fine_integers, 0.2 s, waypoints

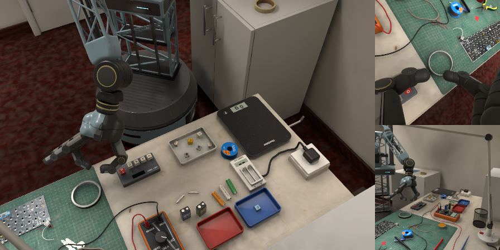R 899 282 841, 63 -10 -77, 16 -95 26, 23, tips 0 -26 158, 30 124 158, 0 20 160, -30 124 158. Camera 1286 708 1657, -59 -21 -78, -29 96 -3
89927,28194,84136,27681,3561,9551,2302,0,-2585,15797,3034,12366,15800,0,2047,16004,-3034,12366,15800

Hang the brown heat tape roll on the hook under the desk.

91178,29439,82222,28290,1300,9373,2278,0,-2533,15785,3034,12481,15761,0,2167,16069,-3034,12482,15760
